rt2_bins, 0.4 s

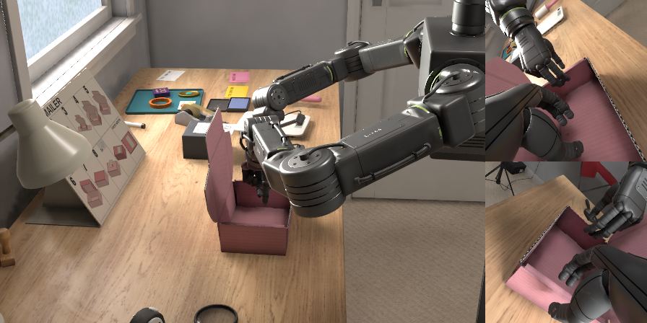R 468 -100 827, 0 -2 -100, 3 100 -2, 30, tips 13 18 104, 20 61 105, 5 61 105, -9 35 49, -19 34 45. L 456 41 860, -3 11 -99, -30 95 11, 29, tips 12 -19 104, 20 -61 105, 6 -60 105, -8 -34 56, -18 -33 50. Base. Camera 227 1391 1590, 18 -89 -43, -98 -19 -2

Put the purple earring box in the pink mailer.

0 122 121 149 116 131 85 27 128 117 128 128 139 128 128 140 128 128 128 130 128 128 129 120 130 138 131 130 185 164 128 128 128 128 128 128 128 128 128 128 128 128 128 128 128 128 128 128
